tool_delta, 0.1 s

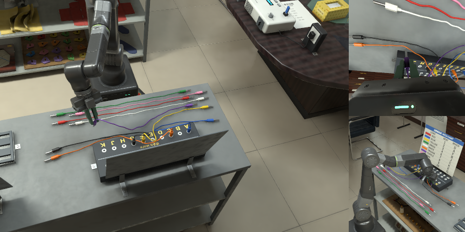R -203 1107 794, 27 90 -35, 79 0 62, 14. Base. Camera 1232, 9 79 60, 99 -12 0

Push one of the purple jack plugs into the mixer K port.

R483504509506487511486 B500500500
